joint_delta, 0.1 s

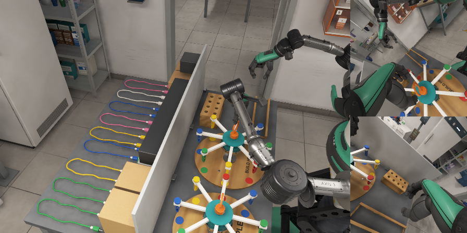R joints 128 99 -101 130 81 -78 31, 400 -356 263, 1 0 -100, 100 0 1, 31, tips 15 24 124, 24 70 126, 7 70 125, -10 40 66, -21 39 59. L joints 102 23 -82 83 120 -75 -44, 454 -52 266, 1 1 -100, 24 97 1, 55, tips 15 -12 124, 21 -81 126, 4 -82 126, -12 -82 122, -27 -84 109. Torso joints 291. Base. Camera 451 790 1023, 22 -70 -68, -96 -29 -1

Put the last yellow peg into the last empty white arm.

R499500499502498500503499t500499500i500500500m500500500r500500499l500500500 L550589515604486519663499t500500500i500500500m500500500r500500500l500500500 B500500500
